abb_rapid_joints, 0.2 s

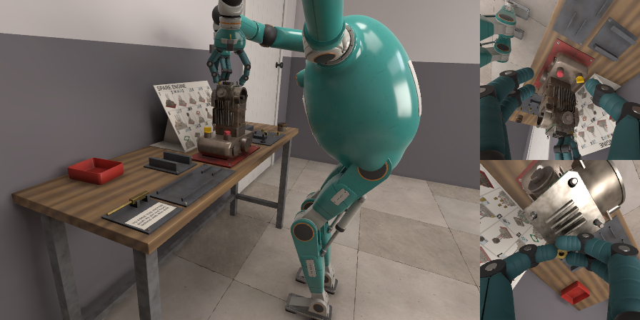R joints 118 17 -66 72 93 -99 -64, 464 125 975, 0 0 -100, -82 57 0, 3, tips 0 -12 129, 12 4 128, -12 14 131. L joints 93 125 -61 136 122 -72 -121, 327 325 1002, 11 -24 -97, 91 42 0, 63, tips 0 41 145, 12 -39 147, -12 -39 147. Torso joints 419. Base. Camera -89 1158 1063, 38 -86 -33, -91 -42 4
T_ROB_R: MoveAbsJ [118.2,17.2,-66.4,72.2,92.6,-98.8,-64.2], vmax, fine, tool0;
T_ROB_R: g_MoveTo 3.2;
T_ROB_R: Set_thumb [0.0,-11.6,129.3];
T_ROB_R: Set_index [11.5,3.8,127.8];
T_ROB_R: Set_middle [-11.5,13.6,130.9];
T_ROB_L: MoveAbsJ [93.1,124.5,-61.2,135.5,122.5,-71.6,-120.5], vmax, fine, tool0;
T_ROB_L: g_MoveTo 62.8;
T_ROB_L: Set_thumb [0.0,40.6,145.5];
T_ROB_L: Set_index [11.5,-39.4,146.7];
T_ROB_L: Set_middle [-11.5,-39.1,146.6];
Set_torso [419.0];
Set_base [0.0,0.0,0.0];

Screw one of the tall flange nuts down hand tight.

T_ROB_R: MoveAbsJ [118.6,16.9,-66.6,72.2,92.8,-98.7,-33.8], vmax, fine, tool0;
T_ROB_R: g_MoveTo 0.0;
T_ROB_R: Set_thumb [0.0,-6.0,126.2];
T_ROB_R: Set_index [11.5,3.3,127.5];
T_ROB_R: Set_middle [-11.5,6.6,127.9];
T_ROB_L: MoveAbsJ [93.2,124.7,-61.1,135.4,122.7,-71.8,-120.6], vmax, fine, tool0;
T_ROB_L: g_MoveTo 63.3;
T_ROB_L: Set_thumb [0.0,40.7,145.5];
T_ROB_L: Set_index [11.5,-40.0,146.7];
T_ROB_L: Set_middle [-11.5,-39.3,146.6];
Set_torso [418.1];
Set_base [0.1,0.0,0.0];
